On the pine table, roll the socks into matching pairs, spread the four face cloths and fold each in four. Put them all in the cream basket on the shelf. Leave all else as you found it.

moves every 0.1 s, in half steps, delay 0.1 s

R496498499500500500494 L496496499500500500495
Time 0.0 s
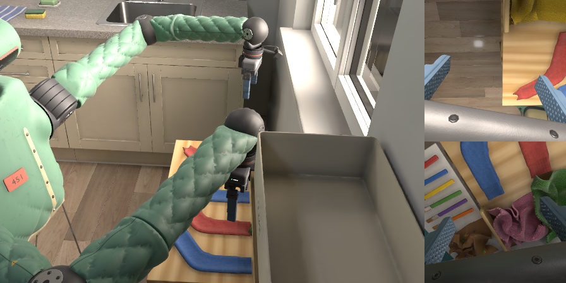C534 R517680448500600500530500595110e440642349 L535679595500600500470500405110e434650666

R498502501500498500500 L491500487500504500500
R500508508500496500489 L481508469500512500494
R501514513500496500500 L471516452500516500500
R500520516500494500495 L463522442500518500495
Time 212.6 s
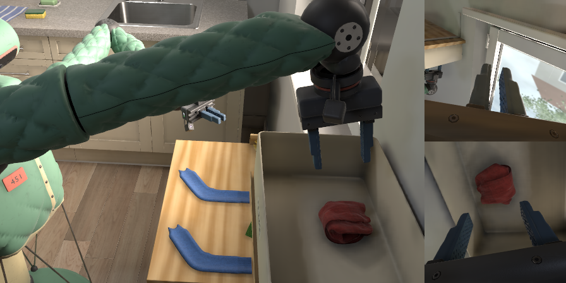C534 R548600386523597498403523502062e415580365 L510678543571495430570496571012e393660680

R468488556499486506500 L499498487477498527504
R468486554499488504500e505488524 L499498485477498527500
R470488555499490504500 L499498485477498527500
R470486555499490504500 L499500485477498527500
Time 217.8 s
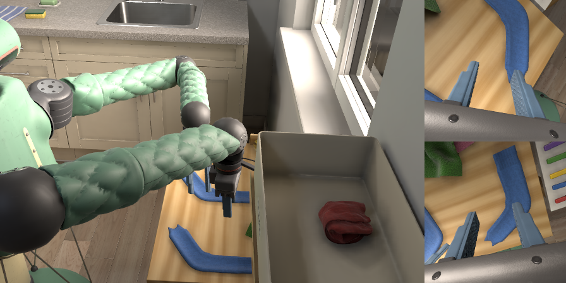C534 R512693452506600499480501402044e431604359 L492706484507585448408484463042e474680635

R502554484500494500500 L466530463536494505500
R504554484500492500500e519536496 L464532462536494505500
R504556483500492498500e519536496 L462532460537496507500
R504556483500492498500e520540495 L467530465535496507500
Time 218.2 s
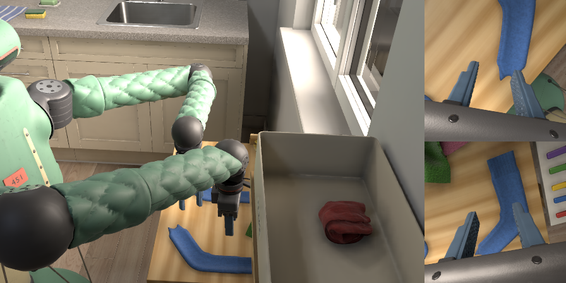C534 R514705449507600499485500401044e433610357 L485713476504596471410491457042e489679616

R503556480500490500500e520542495 L469528468536496505500
R505556481498488500500 L473522475536496505500
R504554483498488500500 L478516482534496506500
R503542488 L486516488522496503500
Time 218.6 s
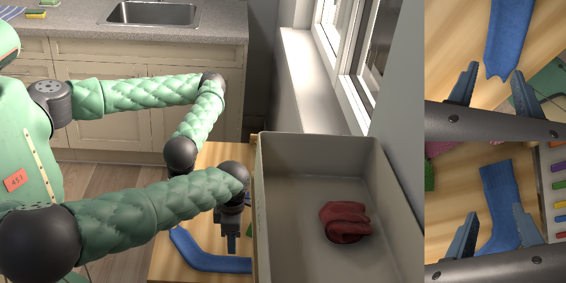C534 R515716446507600499492500400044e435615356 L480718471501600494412498453042e497677600

R501528494500498502500 L491520494
R501526496 L495526495
R501530494501500502500 L497530495
R502534492 L496534493
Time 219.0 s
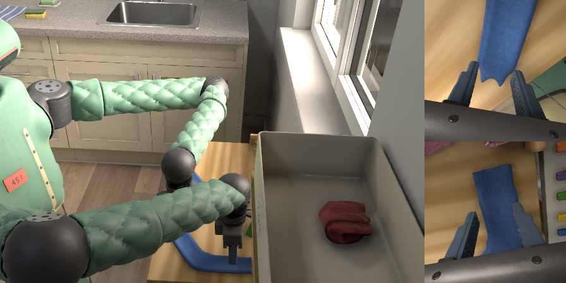C534 R516724444505600499494499400044e437619355 L479724470500600500412500452042e499678593

R502534490 L496532491e501518496
R501526494500500502500 L496526493
R501518496 L497518497
L496510499
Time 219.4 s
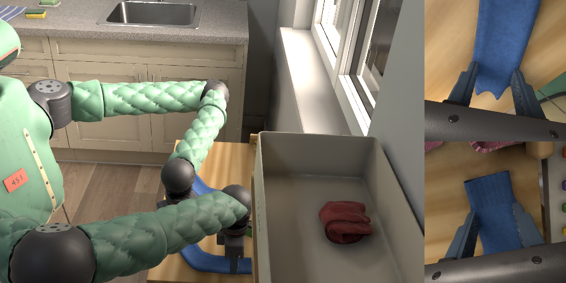C534 R517731443504600499494500400044e439624355 L479731468500600500412500452042e500682592

hold
hold
hold
R498500501500500500490 L498500500500500500492
R499500504500500500490 L497500503500500500490
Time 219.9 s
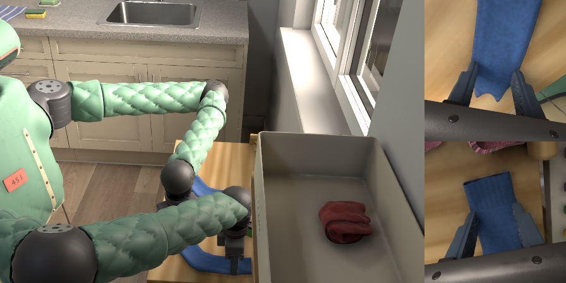C534 R517731443504600500494500400044e439625355 L479731468500600500412500452042e500682592

R499498504500500500490 L497500505500500500490
R499498504500500500490 L499500504500500500490
R497500503500500500490 L499500504500500500490
R497500503500500500490 L499500506500500500490
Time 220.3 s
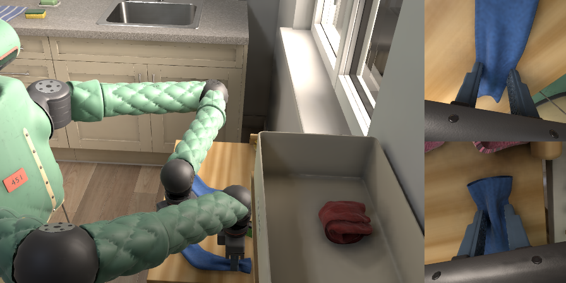C534 R517731444503600499494500400024e440625356 L479731469500600500412500452024e499682593

R497498503500500500492 L499500506502500500490
R499498506500500500493 L497500503502500500493
L497500503500500500494
R499498504500500500495 L497498503
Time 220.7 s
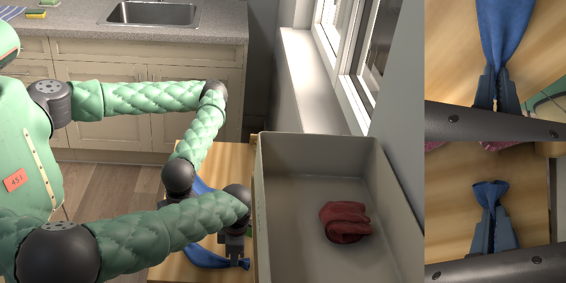C534 R517731445503600499494500400005e440625356 L479731470500600500412500452006e499682594

R499490506 L499492506500500500495
R499482506 L499482506
R499474506 L499474506
R499468506e502494507 L497468505
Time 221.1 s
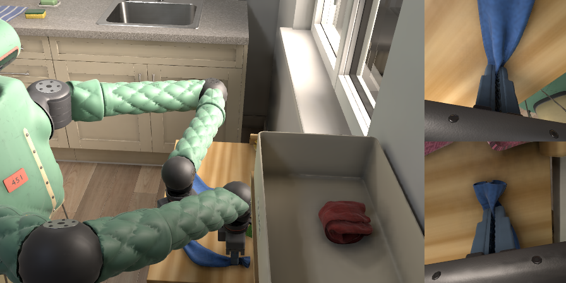C534 R517730446503600499494499400003e441624357 L479730472500600500412500452003e498681595

R498466508e504492509 L498466510
R499464512e505492512 L499464514
R499462522e508494516 L499462520
R500456533e513494524 L499458531
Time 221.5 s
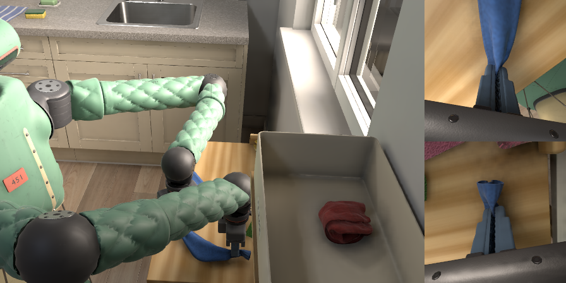C534 R517724448503600499494500400003e440620358 L479724474500600500412500452003e498678597

R501452548e518490535 L501452548
R502448560e522486544 L502448560
R503448573e526486554 L501448572
R502454575e528490556 L500454574
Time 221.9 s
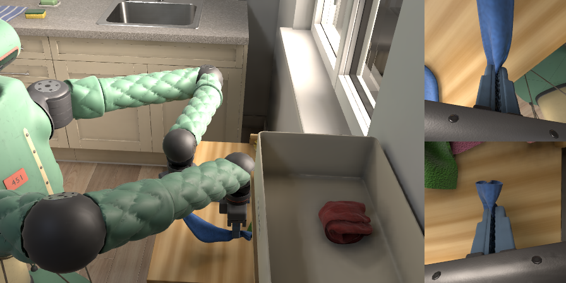C534 R518714458503600499494499400003e442616365 L480714483500600500412500452003e494673607

R502466575 L502464575
R502474575 L503476573502500500500
R501488572 L503488571
R502498568 L502498568
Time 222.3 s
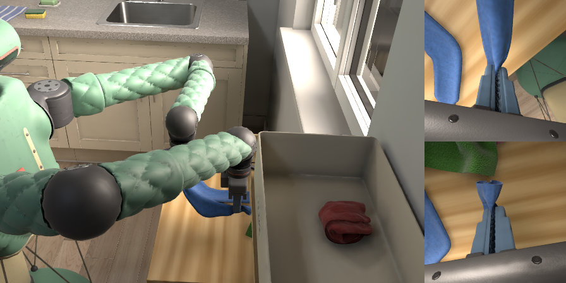C534 R519707474503600499494499400003e446612376 L480707499500600500412500452003e484669623

R501506572 L501504572e443500575
R502508577e535520566 L502508577
R502512577e535520568 L501512579
R503512573e533520568 L503514573
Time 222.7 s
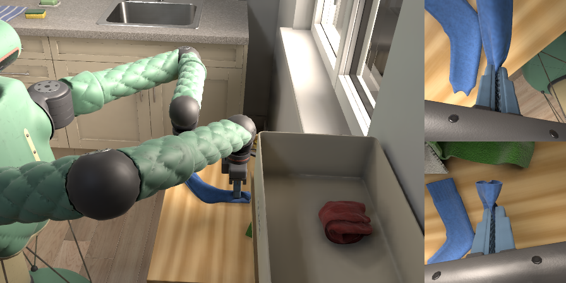C534 R520708489503600499494499400003e452614389 L481708515500600500412500452003e472669638

R500518566e530526563 L502516566
R502518558e527526558 L502516558
R501518546 L499516545
R501518531 L498518533
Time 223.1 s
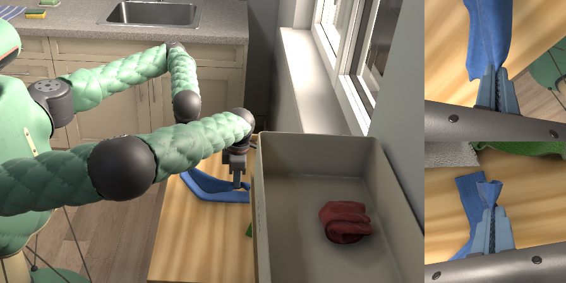C534 R520712504503600499494499400003e457616401 L482712529500600500412500452003e459669651

R499520520502500499500 L499520520
R497524512 L499522512
R498526508 L498526508
R499528506 L499530506
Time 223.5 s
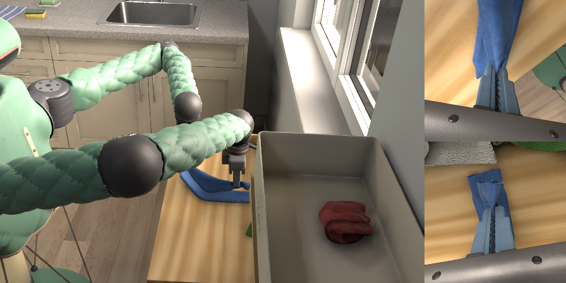C534 R521717509503600500494500400003e459619405 L482717535500600500412500452003e453671656

R499528506 L497530505
R497528505 L497526503
R497522503 L497522503
R498516501 L500516502
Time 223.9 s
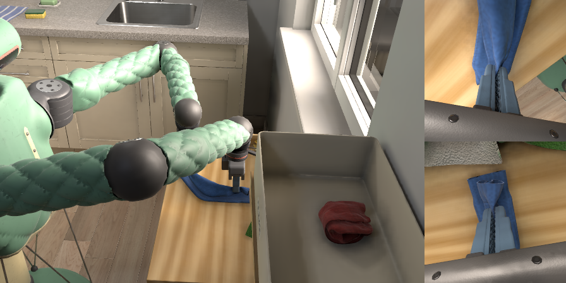C534 R521723511503600500494500400003e461622407 L482723536500600500412500452003e451672657

R498506500 L498508500
hold
hold
L498496500
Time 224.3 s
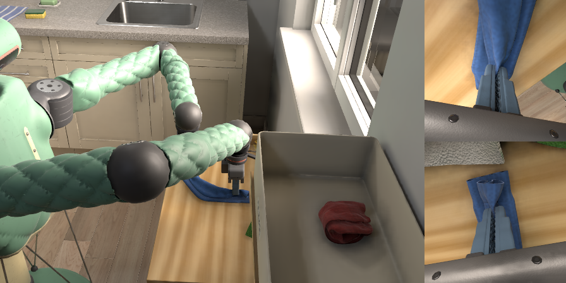C534 R521726511503600500494500400003e462624407 L482726536500600500412500452003e451673657

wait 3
L498498500
hold
hold
L498496500
hold
R499502498 L498500500
R499508498 L498506500
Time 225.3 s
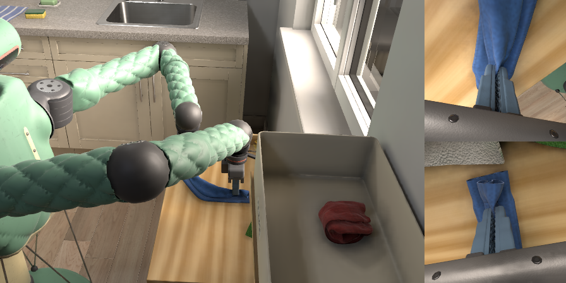C534 R521726511503600500494500400003e462624407 L483726537500600500412500452003e450673657

R498512500 L498512500
R498512500 L499512498
R498508500500500500540 L499508498500500500540
R496502499500500500540 L498502500500500500540
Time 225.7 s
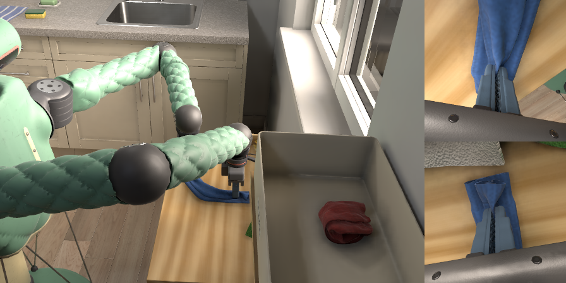C534 R521729511503600500494500400003e462625408 L483729537500600500412500452003e450674657

R496498499500500500540 L496498499500500500540
R498496500500500500536 L496496499500500500534
hold
R498498500
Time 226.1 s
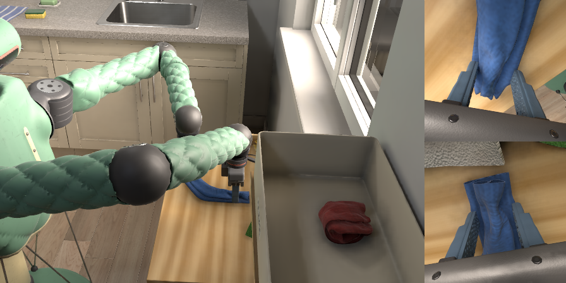C534 R521729511503600500494500400051e462626408 L482729537500600500412500452043e450674657

hold
hold
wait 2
R499478498500504500500 L498480500
R500462498500510500497 L498464500
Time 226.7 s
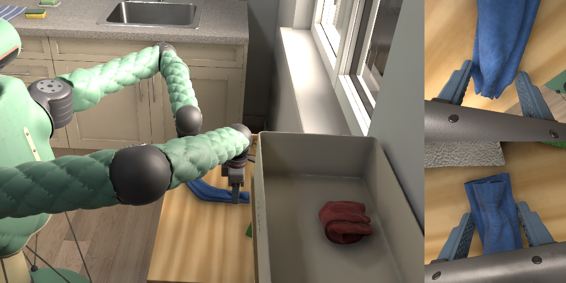C534 R521729511503600500494500400056e463626408 L483729537500600500412500452056e450674658

R502454499500512498500 L498454500
R502460499500514500500 L498452501500498500500
R502474499500522500500 L499456504496488499500
R502486499500530500500 L501462506492478498500
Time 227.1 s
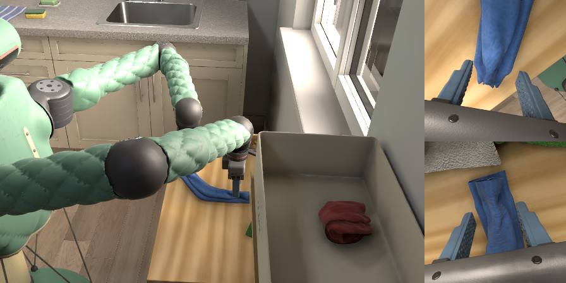C534 R522722511503600500486500401053e461621408 L483721537500600500413500451056e450672658

R502492499502532500500e504498519 L502466511490472498500
R504492499502534500497 L501466515490470500500
R504494499500534502500 L502468519490470500500
R504496499500534502500 L503468523490470500500
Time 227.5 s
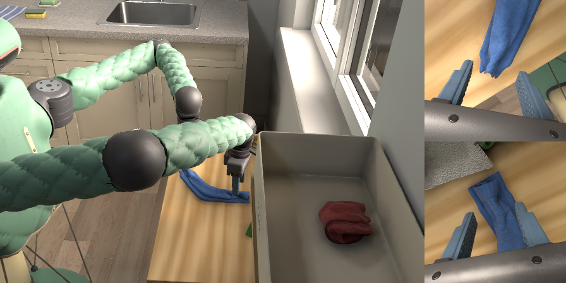C534 R523720511503600500464501407050e460618410 L483714539501600494423497436056e444670662

R505496497502534500500 L504470528492472498500
R505494497502534500497 L503470530492472498500
R505494497500534500500 L503470532490470500500
R504494499500534502500 L505470532490470500497
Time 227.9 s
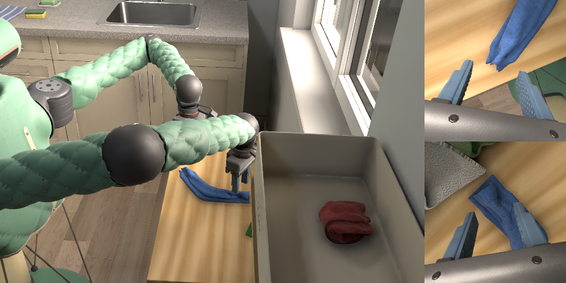C534 R524720511501600500442501418047e460617411 L484709545504599488438493422056e435668667

R504496499500534502500 L505472532490472500500
R505496497502534500500 L505472532490472498500
R503496497502534500500 L505472532490470498500
R503496497500534500497 L505472530490470500500
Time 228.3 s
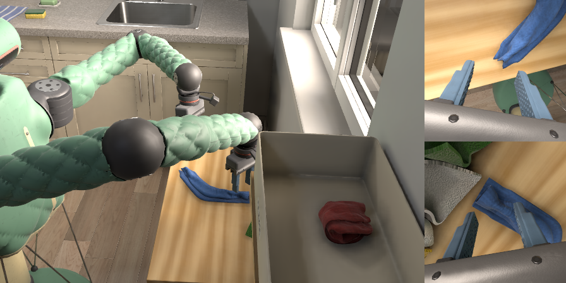C534 R526720511500600500424500435047e459615413 L486703552507598481456487411053e423666672

R502500499500534500500 L505472532489470502500
R502502499500534500496 L503472532487470503500
R502506499500534500500 L504470534485468504500
R502510499500534500500 L504468534485468504500e451502515
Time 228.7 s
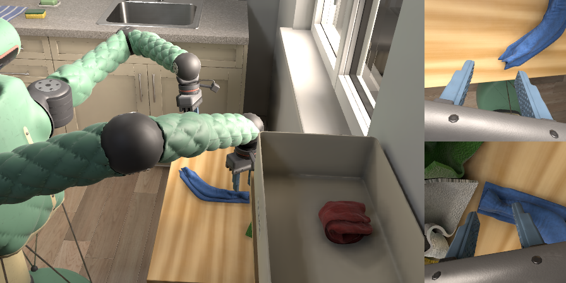C534 R527720510500600500410500456043e459613415 L487698559511596476476479405053e412665676

R502512499500532500500 L504470536486468505500e454506513
R503512497500532500500 L504472534486470505500
R501512496500532500500 L505474532485470504500
R500514498500534500497 L504476528485468504500
